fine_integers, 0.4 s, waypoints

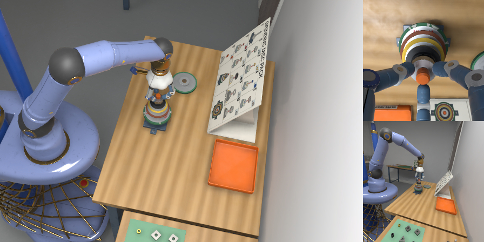R 410 239 168, -1 0 -100, 50 87 -1, 27, tips 0 -21 147, 19 11 147, -19 11 147. Base. Camera 559 -595 1402, -3 52 -86, 98 19 8
41027,23891,16811,-8032,-30286,76,2712,0,-2141,14665,1875,1071,14677,-1870,1099,14679,0,0,0

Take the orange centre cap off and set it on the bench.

41035,23889,16819,-8033,-30287,76,68,0,-1338,14663,1104,601,14682,-1098,665,14679,0,0,0
